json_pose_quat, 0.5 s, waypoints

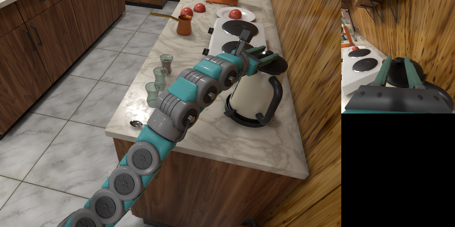R 82 -733 1140, 10 -99 -9, -99 -10 -6, 37. Camera -268 -149 1489, 57 -38 -72, -52 -85 4
{"arm": {"position": [0.082, -0.733, 1.140], "rotation": [0.436, 0.534, -0.510, 0.515], "gripper": 0.037}}

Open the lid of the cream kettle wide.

{"arm": {"position": [0.080, -0.732, 1.140], "rotation": [0.435, 0.534, -0.511, 0.514], "gripper": 0.034}}
